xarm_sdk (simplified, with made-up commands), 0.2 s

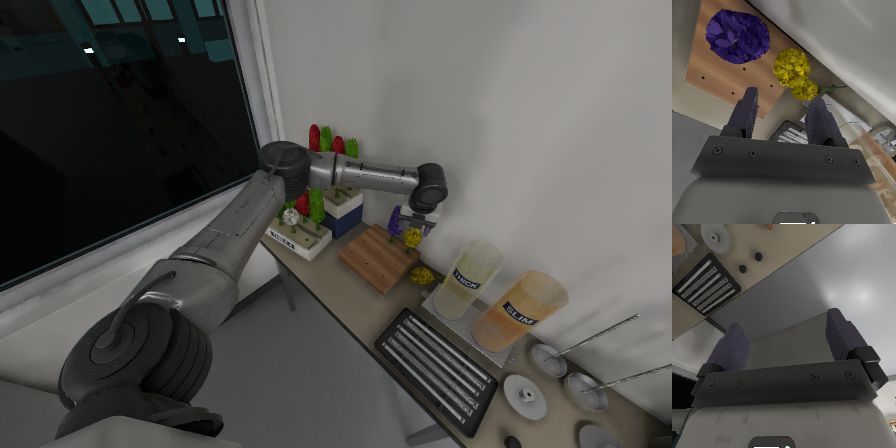R 550 -204 401, 0 0 -100, 0 -100 0, 94. L 601 429 194, 14 15 -98, 69 -72 -1, 59. Base. Head 66 45. Camera 194 74 694, 29 64 -71, 91 -41 0
right.set_servo_cartesian([549.8, -204.0, 401.4, -180.0, 0.0, -0.1])
right.set_gripper_position(850)
left.set_servo_cartesian([601.0, 428.6, 194.2, -179.6, -11.7, 43.8])
left.set_gripper_position(537)
base.move(0.0, 0.0, 0.0)
head.move(65.7, 45.0)

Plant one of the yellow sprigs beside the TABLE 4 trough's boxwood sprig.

right.set_servo_cartesian([549.6, -204.0, 400.9, -180.0, 0.0, -0.1])
left.set_servo_cartesian([621.3, 436.9, 177.2, -180.0, -11.9, 48.9])
base.move(0.0, 0.1, 0.0)
